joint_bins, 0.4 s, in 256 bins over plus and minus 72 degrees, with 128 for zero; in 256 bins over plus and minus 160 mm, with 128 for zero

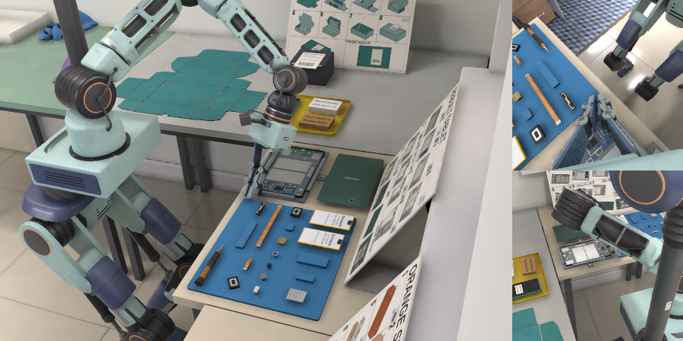R joints -67 59 -60 108 29 63 112, 399 61 805, -24 -45 -86, -88 47 0, 4. Torso joints 283. Base. Camera 889 -959 1642, -35 75 -57, 93 37 -8

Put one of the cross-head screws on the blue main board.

128 129 129 128 128 127 128 12 128 128 128 128
